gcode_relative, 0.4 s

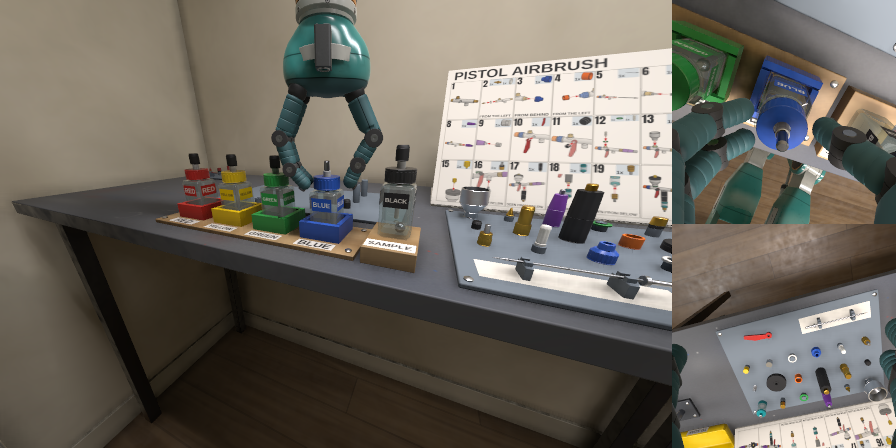R 352 -119 259, 0 0 -100, 0 100 0, 126, tips 0 -75 146, 12 74 147, -12 74 147. L 392 217 82, -1 0 -100, 52 -85 0, 38, tips 0 28 145, 12 -27 146, -12 -27 147. Base. Head 34 20. Camera 169 53 121, 77 53 -35, 56 -83 0

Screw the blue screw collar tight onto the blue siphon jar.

T2 G91 G1 X-0.4 Y-0.2 Z-0.3 A0.0 B0.0 C0.9 S29.9
T2 M100 (thumb) 0.0 -3.8 0.0
T2 M100 (index) 0.0 3.7 0.0
T2 M100 (middle) 0.0 4.8 0.0
